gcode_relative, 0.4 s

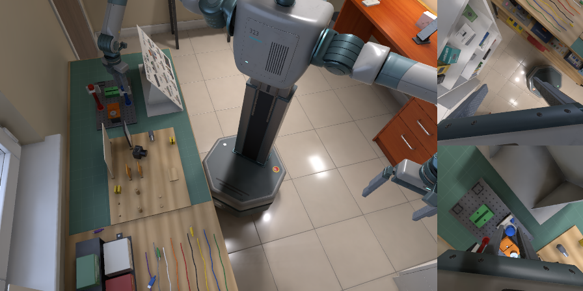R 263 -649 898, 0 0 -100, 8 100 0, 37. L 433 532 1218, 0 0 -100, 0 -100 0, 128. Base. Camera 930 214 1928, -49 -23 -84, -48 87 5

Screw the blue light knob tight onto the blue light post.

T1 G91 G1 X-0.7 Y0.1 Z-0.1 A0.0 B0.1 C-23.3 S20.9
